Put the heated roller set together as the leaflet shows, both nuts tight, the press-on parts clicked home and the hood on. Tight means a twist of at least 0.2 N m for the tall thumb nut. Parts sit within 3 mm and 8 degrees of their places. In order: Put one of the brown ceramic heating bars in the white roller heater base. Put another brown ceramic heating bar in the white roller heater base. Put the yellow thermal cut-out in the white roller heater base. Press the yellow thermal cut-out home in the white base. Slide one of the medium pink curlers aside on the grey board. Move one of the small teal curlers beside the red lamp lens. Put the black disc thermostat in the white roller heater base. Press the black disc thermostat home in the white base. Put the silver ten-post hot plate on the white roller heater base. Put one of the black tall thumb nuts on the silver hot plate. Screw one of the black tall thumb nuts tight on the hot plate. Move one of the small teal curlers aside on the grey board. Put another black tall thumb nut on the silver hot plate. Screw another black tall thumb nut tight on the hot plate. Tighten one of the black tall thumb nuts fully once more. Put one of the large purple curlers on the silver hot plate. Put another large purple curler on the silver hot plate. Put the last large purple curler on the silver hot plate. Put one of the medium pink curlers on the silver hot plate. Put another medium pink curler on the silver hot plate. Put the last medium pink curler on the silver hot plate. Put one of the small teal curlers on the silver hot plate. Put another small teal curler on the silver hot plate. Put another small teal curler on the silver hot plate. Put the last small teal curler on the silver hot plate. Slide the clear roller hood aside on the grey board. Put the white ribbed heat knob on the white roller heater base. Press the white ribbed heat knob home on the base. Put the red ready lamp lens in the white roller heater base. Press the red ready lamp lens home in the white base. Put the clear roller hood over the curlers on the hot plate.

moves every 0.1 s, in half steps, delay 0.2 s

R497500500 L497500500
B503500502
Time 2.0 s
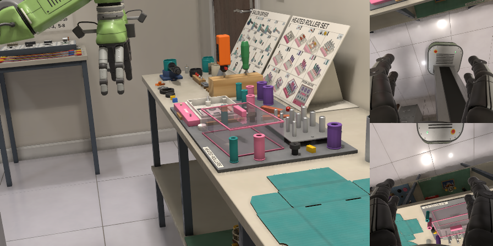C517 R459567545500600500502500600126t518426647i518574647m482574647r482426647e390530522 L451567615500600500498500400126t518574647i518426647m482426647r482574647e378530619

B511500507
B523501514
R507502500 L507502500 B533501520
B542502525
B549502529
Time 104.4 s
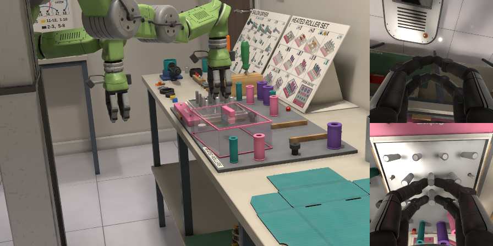C517 R524603646500600500478500598006t518489646i518511645m482512646r482488646e482538581 L444613628500600500465500594000t518508642i518498642m482494642r482504641e367547630

Lt500477484i500532473r500468474
R499500498t500514493i500481491m500478489r500523488 Lt500481487i500528478m500528479r500473479
Rt500503499i500495499m500494498r500506498 Lt500487492i500520486m500520486r500480486
R498494497t500499500i500501500m500501500r500499500 L499500498502500499500t500493496i500513493m500513493r500488493
R498482497t500499500i500501500m500501500r500499500 Lt500499500i500504499m500504499r500496499
R493468487t500498499i500501499m500501499r500499499 Lt500505503i500495504m500495504r500505504
R485452462t500498499i500501499m500501499r500498499 Lt500505502i500494503m500495503r500505503
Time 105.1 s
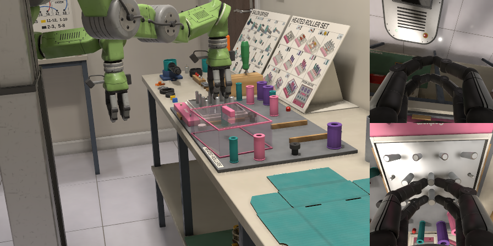C517 R524602646500600500478500598010t518487646i518513646m482515646r482486646e482538581 L444613628500600500465500594000t518508641i518497642m482493641r482504641e367547631

R474454433t500497500i500503500m500502500r500497500 Li500496502
R467470413t500497501i500504501m500503501r500497501 Lt500492497i500510495m500511495r500490495
R463488404t500497501r500498501 Lt500478489i500529481m500529482r500472482
R462498402r500498501 Lt500470482i500539468m500539470r500462470
R460502400 L504496499t500477485i500534472m500534474r500466473
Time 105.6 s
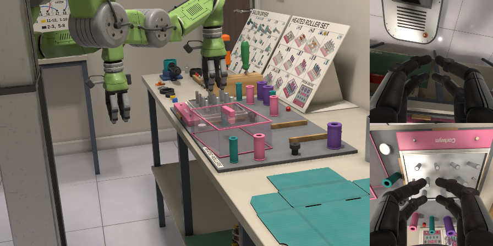C517 R518593631501600501478499598016t518484646i518516646m482517646r482483646e473542565 L444613628500600500465500594000t518509642i518497643m482493643r482505642e367547631

R462504399i500501500m500501500r500499500 L517490503500502500500t500489493i500518487m500519488r500482488
R462502399 L535480507500504500500t500511501i500490501m500492501r500509501
R462502399 L561468510501508502500t500523504i500473505m500476505r500526505
R460504400 L583458512501510502500t500522504i500473506m500476505r500526505
R462504399 L591452511500512500500t500513503i500481504m500483504r500518504
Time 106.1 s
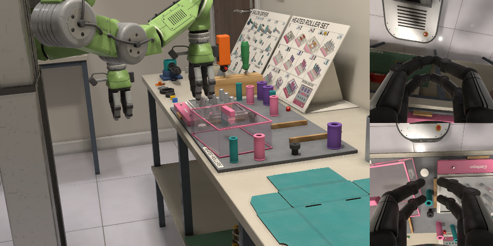C517 R507592604501600501478499598019t518482646i518518646m482518646r482482647e458545542 L449610629500600500467500594001t518512642i518494642m482491642r482507642e375553626

R462504399 L592450505500514500500t500502501i500494501m500495501r500506501
R462502402e437522440 L591450496500514500500t500498500i500500499m500501500r500500501
R459502402 L591456489502516499500i500502499r500498500
R460504400e431520451 L597474484502516499500t500498500m500502500
R460508400e426520462 L601490479500516500500i500502500m500502500r500498500
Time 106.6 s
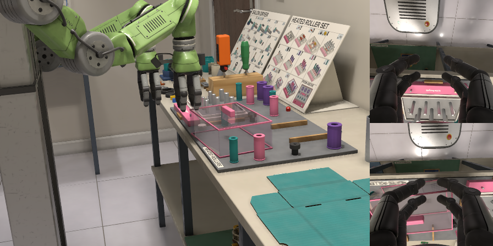C517 R498593580500600502478499598020t518482646i518518646m482518646r482482647e444548527 L472599631500600500477500597041t518528646i518472648m482471647r482529647e399559627

R463514404e422524474 L602494478499516498500t500498501r500498500e596478503
R461528412e420524484 L604494480499516498500e590466499
R452548426e457510494 L602496478500516497500t500499500i500501500m500501500e593476495
R441560442 L602498478500516497500m500501500r500499500
R427558454 L605496478499516496500t500499500i500501500
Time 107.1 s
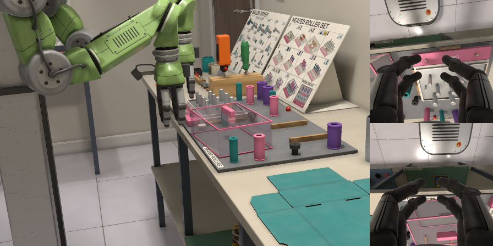C517 R486597552500600501478499598020t518482646i518518646m482518646r482482647e419554516 L502595625498600500494499600035t518525647i518474647m482474647r482526647e432554628

R421550466 L604496480499514496500i500501500m500501500r500499500
R425540478 L604496480499514496500m500501500r500499500
R437528484 L602498478498514497500
R456520487 L602506478499514498500
R474512494 L595516481500512497500
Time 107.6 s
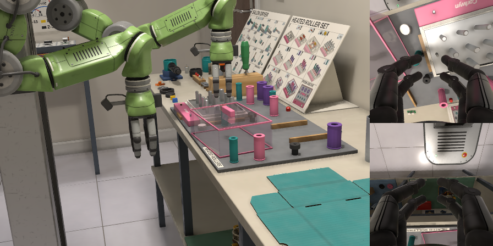C517 R469610543500600500478500598020t518482646i518518646m482518646r482482647e401548506 L527594620499600501507499600033t518524647i518475647m482475647r482525647e454551626

R487506499 L572532487499508496500
L544544493
L518540497499502496500
L504528499
Re496512501 L498514501
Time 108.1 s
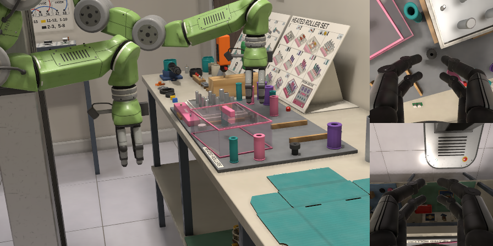C517 R463613541500600500478500598020t518482646i518518646m482518646r482482647e399544498 L550601615498600501516499599033t518524647i518475647m482475647r482524647e475549623

hold
L498502501499500498500
hold
hold
hold
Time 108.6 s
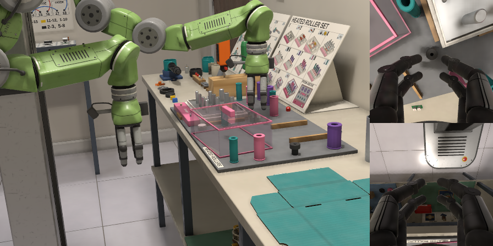C517 R463613541500600500478500598020t518482646i518518646m482518646r482482647e399545498 L550604615500600501517499599033t518524647i518475647m482475647r482524647e474550623

hold
R497500502 L497498502
R498500504
hold
hold
L500510500
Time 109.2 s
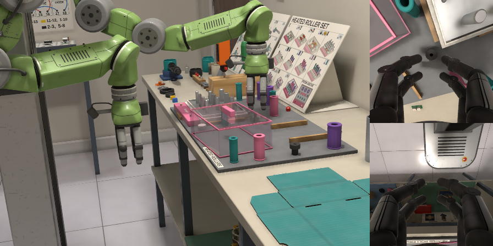C517 R463613541500600500478500598020t518482646i518518646m482518646r482482647e400545497 L550604615500600500517499599033t518524647i518475647m482475647r482524647e474551623

L500520500
L499526498
L499524498t500497500i500503500m500503500r500497500
L497520500t500495500i500506500m500505500r500495500
L498512501t500495500m500505500r500495500
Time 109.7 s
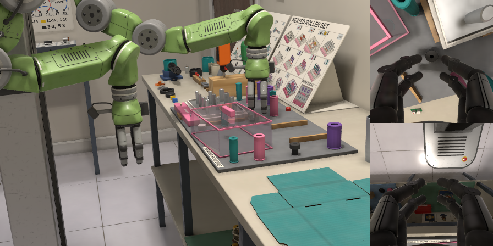C517 R463613541500600500478500598020t518482646i518518646m482518646r482482647e400545497 L550608615500600501517499599033t518524647i518475647m482475647r482524647e474552623

Lt500499499i500502499m500502499r500498499
L498500501t500492497i500511496m500512496r500489496
Lt500485494i500521491m500521491r500479491
Lt500479491i500529486m500528487r500472487
L498496501t500481492i500527487m500519491r500481491
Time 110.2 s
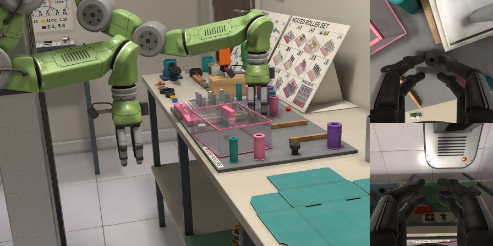C517 R463613541500600500478500598020t518482646i518518646m482518646r482482647e400545497 L550611615500600500517499599021t518519646i518482646m482486645r482514644e474553623

L498480501t500483494i500525490m500511496r500489496
L497458502498498501500t500486495i500521492m500507498r500493498
L489434513498486501500t500488496i500518494m500505499r500495499
L481420528500472500500t500490497i500514496m500501500r500499500
L468432545500456500500t500493498i500510497m500498501r500502501
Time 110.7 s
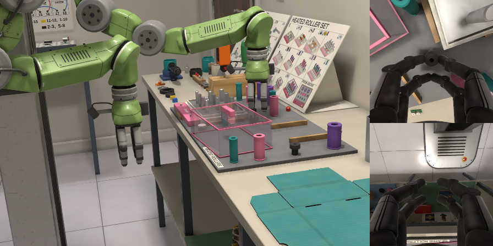C517 R463613541500600500478500598020t518482646i518518646m482518646r482482647e400545497 L550605615500600500515500599019t518518646i518483646m482494642r482506642e473551624

L460454558500442500500t500495498i500508497m500496501r500504501
L457472563500436503500t500496499i500506498m500494502r500506502
L457484563500436503500t500497499i500504499m500494502r500506502
L458492562500436503500t500497499i500503499m500495502r500505502
L458496562500436503500t500497499i500502499m500496501r500504501e470502517
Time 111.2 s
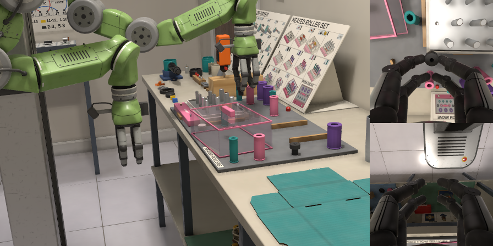C517 R462613541500600500478500598020t518482646i518518646m482518646r482482647e400545497 L541591629501600499468501595021t518519647i518482646m482489644r482511644e465551629

Re500504500 L460498561501436502500t500498499e467492516
L460500558501436502500i500504499e468494513
L458500558501436502500t500496498i500507498m500502499r500498499e471498514
Re500498500 L459498559501436502500t500493498i500511497m500507498r500493498e469492512
L459500559501436502500t500491497i500513496m500509497r500491497e473498514
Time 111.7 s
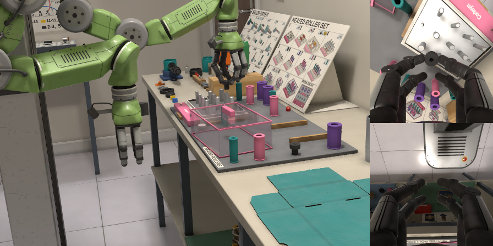C517 R463613541500600500478500598020t518482646i518518646m482518646r482482647e400545497 L530590645501600500419501559022t518519646i518481646m482485646r482516646e456550634

Re500506500 L458500562500436500500t500490497i500514495m500508497r500492497e474498511
L458502565500438500500t500492497i500511496m500503499r500497499e475500513
L455510564501440502500t500494498i500508497m500498501r500502501e477506509
L461528555501448502500t500496499i500506498m500495502r500505502
L472542543501460502500t500497499i500505499m500494502r500506502
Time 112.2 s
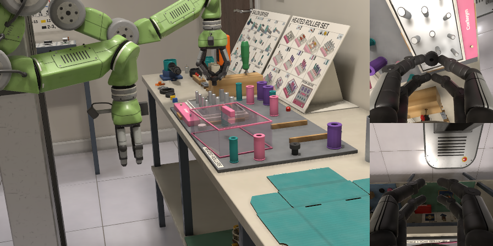C517 R462613541500600500478500598020t518482646i518518646m482518646r482482647e400546497 L518591662501600499400501502020t518518646i518482646m482493643r482507643e449551637

L485542523500478500500i500504499m500494502r500506502
L494532509t500498499i500503499
L498516501
Lt500496499i500506499m500501500r500499500
Lt500494498i500508497m500504498r500496498
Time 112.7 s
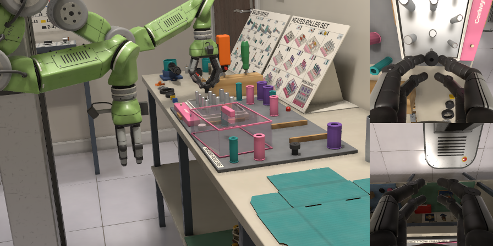C517 R462613541500600500478500598020t518482646i518518646m482518646r482482647e400546497 L513600670500600499403500478022t518519646i518481647m482486646r482514645e446556637

Lt500493498i500510497m500505498r500495498
hold
L500500500i500508498
Lt500495499i500507498m500499501r500501501
L502502499i500506498m500498501r500502501
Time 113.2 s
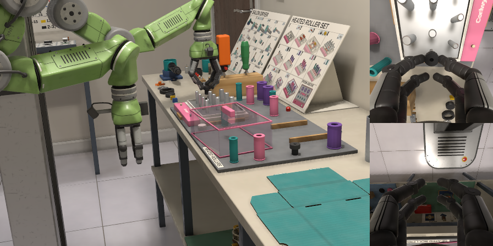C517 R462613541500600500478500598020t518482646i518518646m482518646r482482647e400546497 L513600670500600500402500478021t518518646i518482647m482490644r482510644e446556637

L502504499t500497499i500505498m500497501r500503501
L500508497i500504499m500496501r500504501
L499510498t500498499
L500510500i500503499m500497501r500503501
L500508500t500497499i500504499m500499500
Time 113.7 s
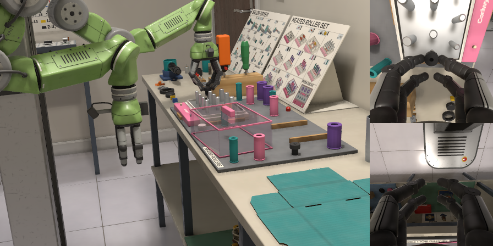C517 R462613541500600500478500598020t518482646i518518646m482518646r482482647e400546497 L513602670500600500402500478021t518518647i518481647m482487645r482513645e446557637

L500510500t500495498i500507498m500502499r500498499
L500510500i500508498m500504499r500496499
L498510501t500494498i500509497r500496499
L497508500t500494498i500510497m500504499r500496499
Li500508497m500502499r500498499
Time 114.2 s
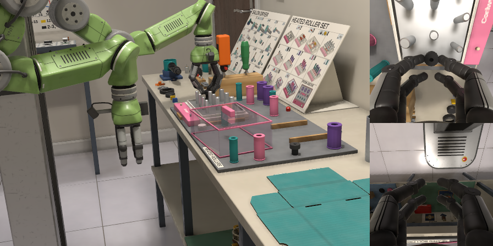C517 R462613541500600500478500598020t518482646i518518646m482518646r482482647e400546497 L514604670500600500402500478021t518518646i518481647m482488645r482513645e446559637

Lt500495499i500507498m500499500r500501500
Li500506499
Lt500496499m500498501r500502501
Lt500498499i500503499r500501500
Lt500500499i500501500m500501500r500499500
Lt500501500i500499500m500501500r500500499
Lt500502500i500499500m500499499r500501500
Lt500502500i500498499m500498499r500502500
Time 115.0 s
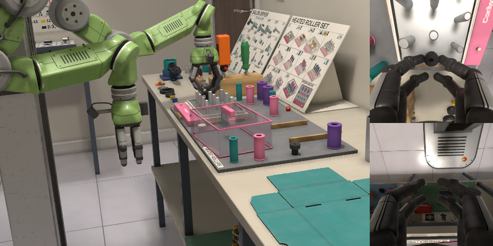C517 R462613541500600500478500598020t518482646i518518646m482518646r482482647e400546497 L513605670501600500402501478022t518519646i518481647m482488645r482512644e446559637

Lt500503500i500498499m500497499r500503500
Lt500501500i500498500m500498500
L500498500i500499500m500495501r500505501
Lm500494502r500506502
L501500502m500494502r500506502
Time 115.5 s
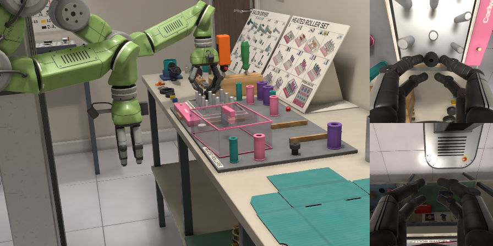C517 R462613541500600500478500598020t518482646i518518646m482518646r482482647e400546497 L513605670500600500402500478028t518522646i518478646m482486644r482514644e446559637

L510500497m500495501
L526500491m500497501
L525500507r500502500
L509500540
L482498547t500491498
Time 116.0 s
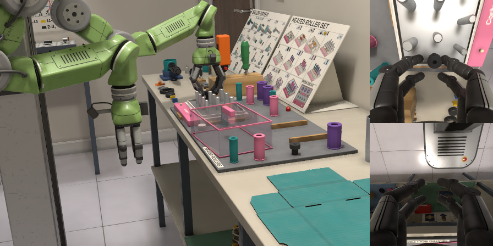C517 R462613541500600500478500598020t518482646i518518646m482518646r482482647e400546497 L516605669500600500402500478032t518526647i518478646m482479646r482521646e448559638

L451498521502498499500t500488498
L449500480t500495499
L480500448t500500501
L519500452t500502500
L549502475t500502500i500507499
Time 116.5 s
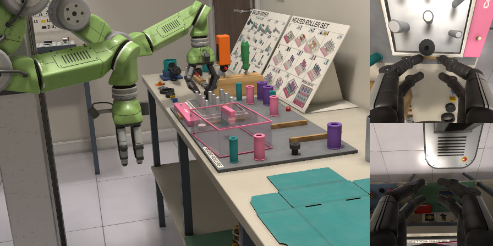C517 R463613542500600500478500598020t518482646i518518646m482518646r482482647e400546497 L510605673501600500403500477026t519520646i518478646m482478646r482522646e443559637

L549500517i500509498
L522500551i500503499
L484498553i500501500
L449500525t499489498
L447502481
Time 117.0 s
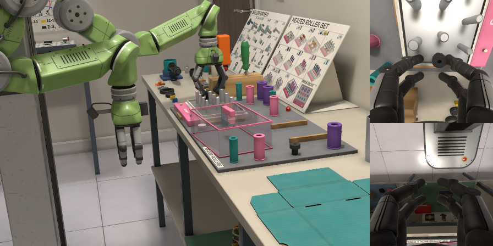C517 R462613541500600501478499598020t518482646i518518646m482518646r482482647e400546497 L517605672500600500403500477036t519531648i518479646m482478646r482522646e450558639

L480500448t500499500
L521498450
L550502474t500501501r500500501
L548500515i500509498
L522498551t500501500i500503499e532486524
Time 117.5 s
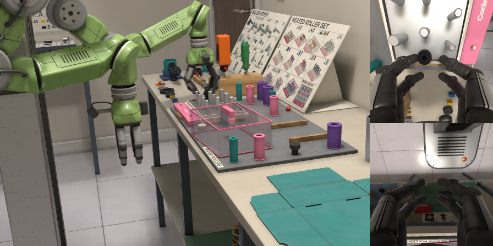C517 R462613542500600500478500598020t518482646i518518646m482518646r482482647e400546497 L511605668501600500403501477033t518521646i518472648m482478646r482522646e443560636

Re500498500 L484498556t500494498i500501500e499488513
L449500525t499489498i500499501
L447502481
L480498448t500499500i500499500
L521498450t500501500
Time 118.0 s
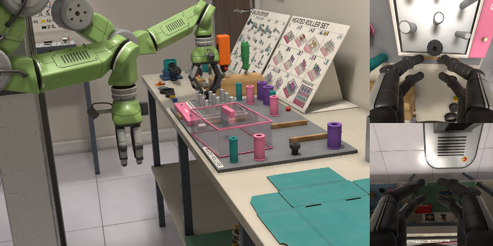C517 R463613541500600500478500598020t518482646i518518646m482518646r482482647e400546497 L512605675500600499403500477028t519522646i518479646m482478646r482522647e446558638

L552502473t500502500i500507498
L549500514i500509498
L522500551i500503499
L484498556t500493499
L449500525t499489498i500499500
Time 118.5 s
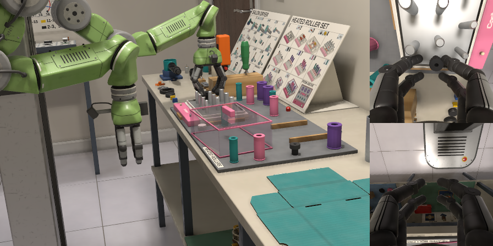C517 R462613541500600500478500598020t518482646i518518646m482518646r482482647e400546497 L517605669500600500403500477034t519528648i518478646m482478646r482522647e448558638

L447502481t500494499
L480498448t500499500
L520498449t500501500
L552502473
L551500515i500509499
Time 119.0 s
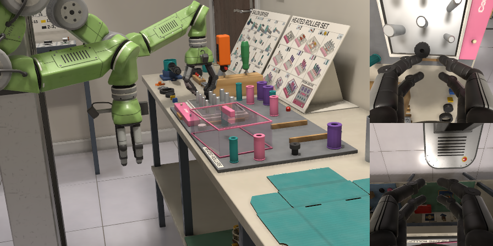C517 R462613542500600500478500598020t518482646i518518646m482518646r482482647e400546497 L509605671501600501403501477032t518520646i518472647m482478646r482522647e442559636

L522498551i500503500
L483498554i500501500
L449500525t499489498
L447500481t500495499i500499500
L480498448t500499500
